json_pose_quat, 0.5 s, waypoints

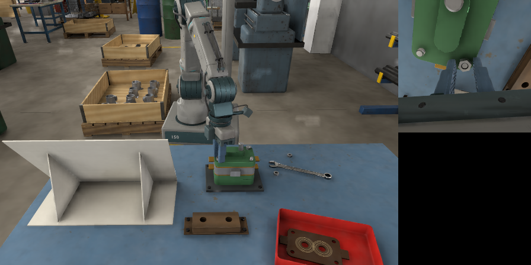R 505 145 120, 0 0 -100, 88 47 0, 24. Base. Camera 1234 164 635, -86 -10 -51, -11 99 -1
{"arm": {"position": [0.505, 0.145, 0.120], "rotation": [0.000, 0.515, 0.857, 0.001], "gripper": 0.024}, "base": [0.000, 0.000, 0.000]}

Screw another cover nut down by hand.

{"arm": {"position": [0.506, 0.145, 0.121], "rotation": [0.000, 0.213, 0.977, 0.000], "gripper": 0.000}}
